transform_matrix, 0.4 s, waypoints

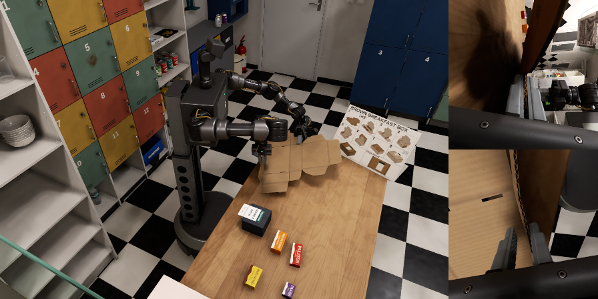R 380 -62 58, 10 4 -99, -99 -1 -10, 19. L 582 128 69, -14 -99 -10, -34 -5 94, 2. Base. Camera 474 -1444 1305, -18 75 -64, 98 20 -3
right matrix: 0.019 -0.995 0.103 0.380 -0.999 -0.015 0.042 -0.062 -0.040 -0.104 -0.994 0.058; gripper: 0.019
left matrix: 0.928 -0.345 -0.140 0.582 -0.166 -0.046 -0.985 0.128 0.333 0.938 -0.100 0.069; gripper: 0.002
base: 0.000 0.000 0.000

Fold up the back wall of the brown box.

right matrix: 0.019 -0.994 0.105 0.378 -1.000 -0.018 0.006 -0.061 -0.004 -0.106 -0.994 0.076; gripper: 0.034
left matrix: 0.798 -0.590 -0.122 0.573 -0.155 -0.006 -0.988 0.131 0.582 0.807 -0.096 0.075; gripper: 0.000
